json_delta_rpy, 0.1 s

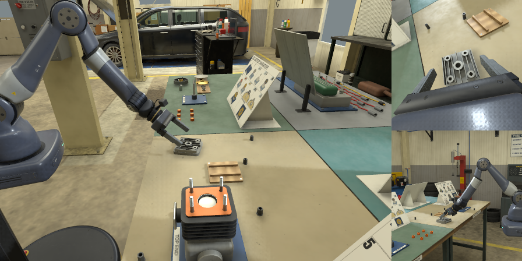R 644 -56 59, 69 -38 -61, -48 -88 0, 110. Base. Camera 460 -865 505, 25 85 -46, 95 -30 -3

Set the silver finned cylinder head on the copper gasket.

{"arm": {"position": {"x": 3.9, "y": -1.8, "z": -7.5}}}
